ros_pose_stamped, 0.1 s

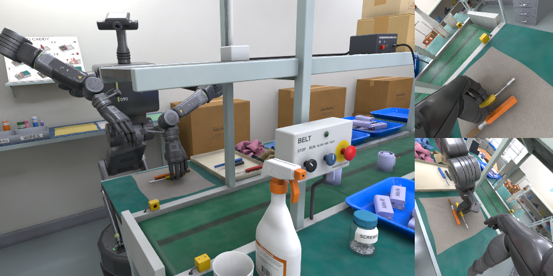R 419 -149 174, 0 0 -100, 86 50 0, 96, tips 15 -12 123, 21 106 124, 4 106 125, -13 107 122, -28 104 102. L 498 6 19, -20 4 -98, -96 20 20, 12, tips 15 -32 125, 21 -60 126, 4 -59 125, -13 -55 122, -28 -57 110. Base. Camera 1483 -398 461, -83 48 -27, 51 86 -5
right_pose: {position: {x: 0.4195, y: -0.1495, z: 0.1744}, orientation: {x: 0.499, y: 0.867, z: 0.000, w: 0.000}}
right_gripper: {position: 0.0960}
right_thumb: {thumb_x: 0.0149, thumb_y: -0.0120, thumb_z: 0.1231}
right_index: {index_x: 0.0211, index_y: 0.1056, index_z: 0.1242}
right_middle: {middle_x: 0.0039, middle_y: 0.1063, middle_z: 0.1253}
right_ring: {ring_x: -0.0126, ring_y: 0.1067, ring_z: 0.1216}
right_little: {little_x: -0.0282, little_y: 0.1044, little_z: 0.1022}
left_pose: {position: {x: 0.4983, y: 0.0063, z: 0.0186}, orientation: {x: 0.628, y: -0.771, z: -0.080, w: 0.063}}
left_gripper: {position: 0.0121}
left_thumb: {thumb_x: 0.0149, thumb_y: -0.0324, thumb_z: 0.1246}
left_index: {index_x: 0.0214, index_y: -0.0603, index_z: 0.1256}
left_middle: {middle_x: 0.0040, middle_y: -0.0588, middle_z: 0.1253}
left_ring: {ring_x: -0.0129, ring_y: -0.0552, ring_z: 0.1219}
left_little: {little_x: -0.0275, little_y: -0.0570, little_z: 0.1096}
base: {forward: 0.0000, left: 0.0000, turn_left: 0.000}

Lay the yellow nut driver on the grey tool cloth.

right_pose: {position: {x: 0.4196, y: -0.1496, z: 0.1743}, orientation: {x: 0.499, y: 0.867, z: 0.000, w: 0.000}}
left_pose: {position: {x: 0.4986, y: 0.0063, z: 0.0192}, orientation: {x: 0.629, y: -0.771, z: -0.080, w: 0.063}}
left_gripper: {position: 0.0000}
left_ring: {ring_x: -0.0129, ring_y: -0.0553, ring_z: 0.1219}
left_little: {little_x: -0.0275, little_y: -0.0571, little_z: 0.1096}
base: {forward: 0.0000, left: -0.0001, turn_left: 0.000}
